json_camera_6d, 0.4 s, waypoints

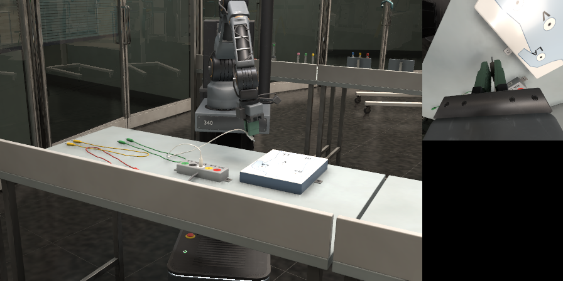R 143 -34 1740, 12 93 35, 43 27 -86, 11. Base. Camera 598, 1 -96 -29
{"arm": {"position": [0.143, -0.034, 1.740], "rotation": [0.897, -0.250, 0.365, 0.426, 0.267, -0.865], "gripper": 0.011}, "base": [0.000, 0.000, 0.000]}

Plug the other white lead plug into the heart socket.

{"arm": {"position": [0.219, -0.016, 1.679], "rotation": [0.590, 0.126, 0.798, 0.773, 0.195, -0.603], "gripper": 0.000}, "base": [0.000, 0.000, 0.000]}
